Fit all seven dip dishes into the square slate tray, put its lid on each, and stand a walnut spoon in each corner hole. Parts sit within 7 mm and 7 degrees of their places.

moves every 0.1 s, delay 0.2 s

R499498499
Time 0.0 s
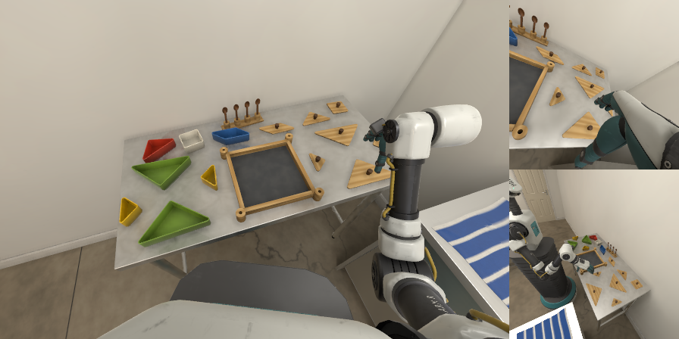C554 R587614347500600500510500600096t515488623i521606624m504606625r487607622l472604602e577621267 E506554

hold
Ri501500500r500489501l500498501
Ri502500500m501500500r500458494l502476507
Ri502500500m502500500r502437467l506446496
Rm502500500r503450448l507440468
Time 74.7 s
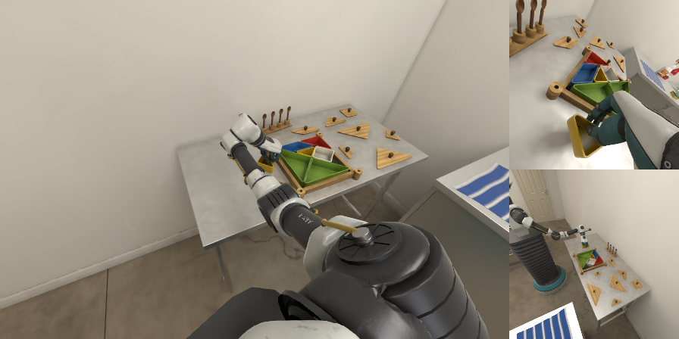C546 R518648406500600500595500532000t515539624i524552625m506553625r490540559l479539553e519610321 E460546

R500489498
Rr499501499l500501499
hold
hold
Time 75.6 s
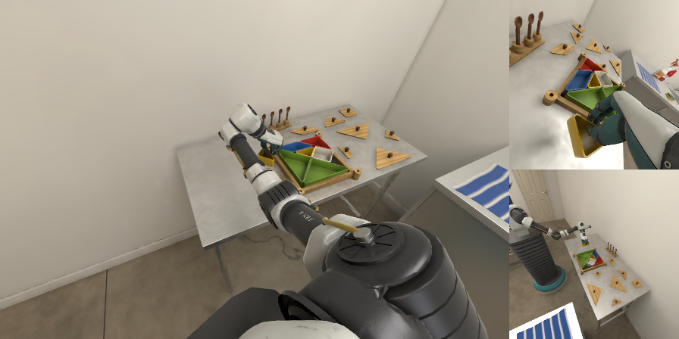C546 R519640406501600500595499532000t515539624i524552625m506553625r490543556l478542551e520609323 E460546

B493465481
B492461479
R500497498 B492458477
B492455475
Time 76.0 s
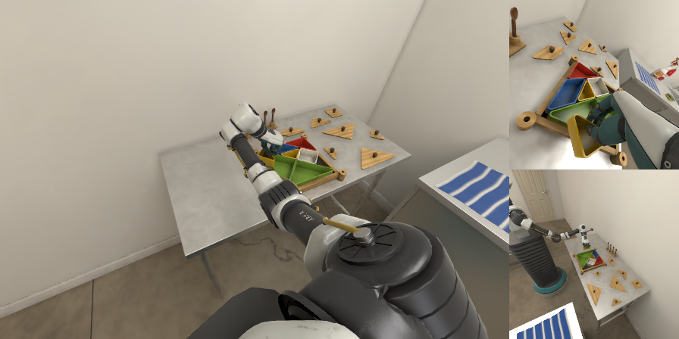C546 R519641406500600500595500532000t515539624i524552625m506553625r490543556l478542551e520608323 E460546

B492456475
B491457476
B492460478
B493462480
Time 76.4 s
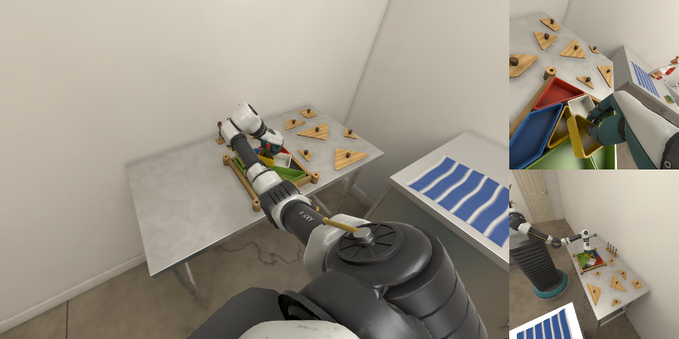C546 R518640406500600500595500532000t515539624i524552625m506553625r490543556l478542551e520609323 E460546

B494468482
B495474485
B497481490
B498488494
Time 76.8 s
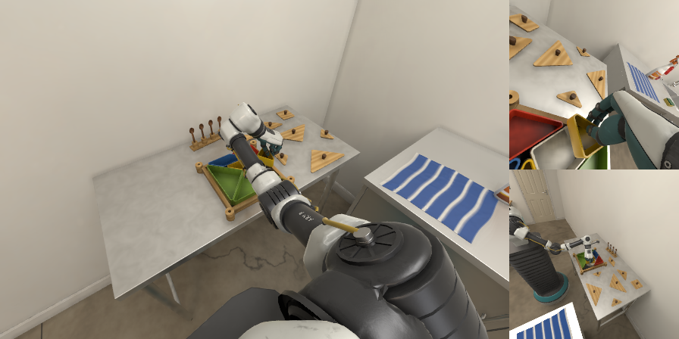C547 R518640406500600500595500532000t515539624i524552625m506553625r490543556l478542551e518609322 E460546

hold
hold
R499497497 B500500500
R497499494500496500500
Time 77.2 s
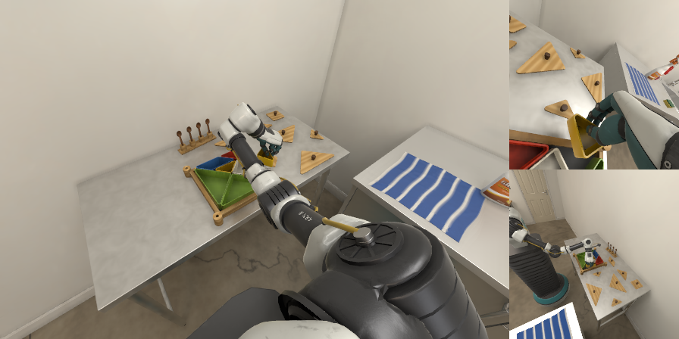C547 R517640406500600500595500532000t515539624i524552625m506553625r490543556l478542551e518609322 E460546

R496502490500491500500
R493505484500487500500
R490505481500485499500
R489504482500487499500
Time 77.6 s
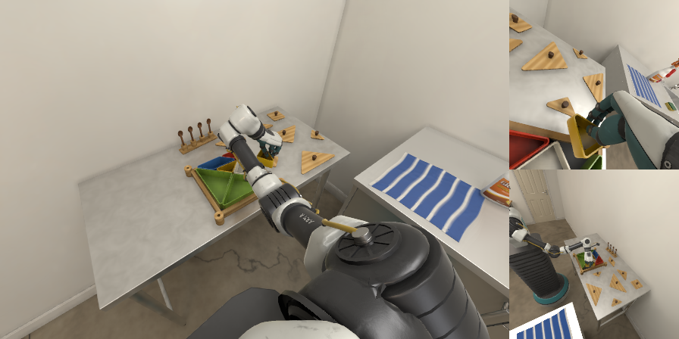C546 R517641404500600500593500538000t515539624i524552625m506553625r490543556l478542551e521611320 E460546

R492503487500491500500
R496502493
hold
hold
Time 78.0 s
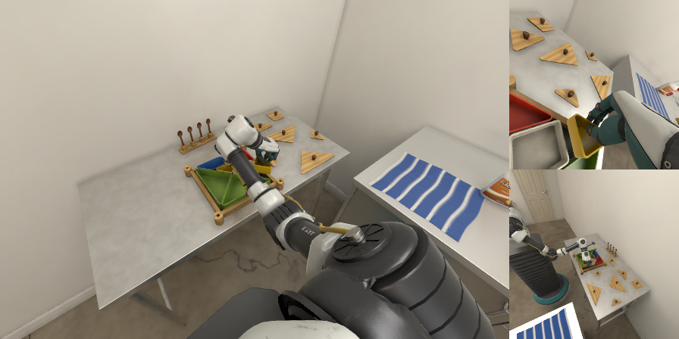C546 R513643398501600500584499554000t515539624i524552625m506553625r490543556l478542551e523618314 E460546

hold
hold
R500502498500499500500
R500508498
